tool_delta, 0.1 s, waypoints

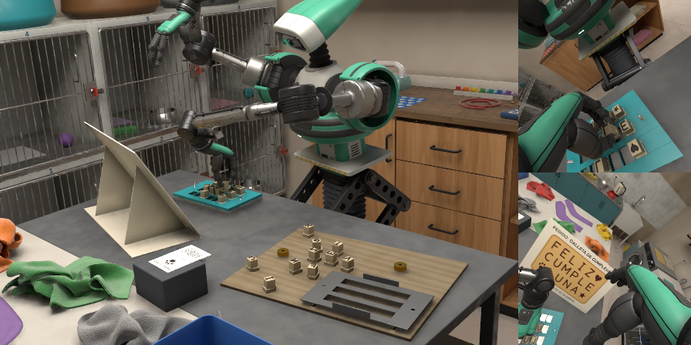R -255 242 1794, 0 100 0, -83 0 -56, 96, tips 15 -12 123, 21 106 124, 4 106 125, -13 107 122, -28 104 102. L -139 599 1738, 0 100 1, -66 0 -75, 15, tips 15 -32 124, 23 -62 125, 6 -62 125, -10 -43 56, -22 -41 51. Base. Camera 667, -2 32 95, 100 6 0

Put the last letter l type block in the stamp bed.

R501499500 L501500516500500500485t500485495i499508497m499507497r500500500l500500500 B500500500
